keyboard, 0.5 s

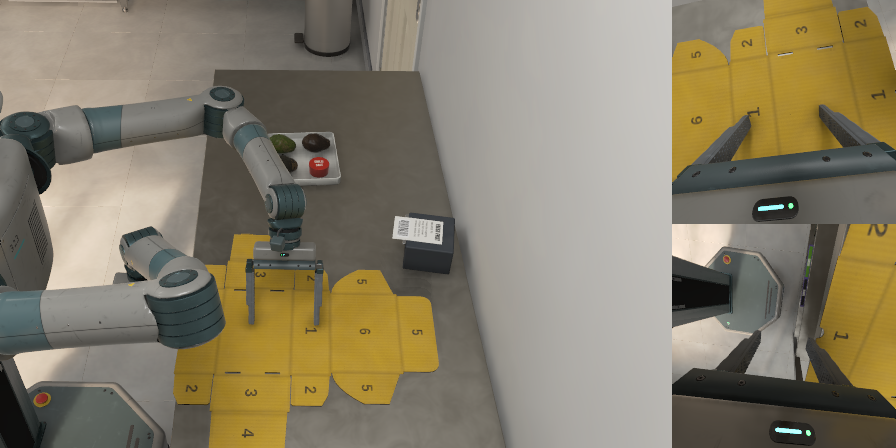R -333 1304 1009, -5 100 -1, 100 5 1, 84. L -58 1297 1058, 1 89 -46, -100 0 -1, 128. Base. Camera 1316, 3 69 72, 100 -4 0

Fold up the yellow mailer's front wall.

R> d8 r19
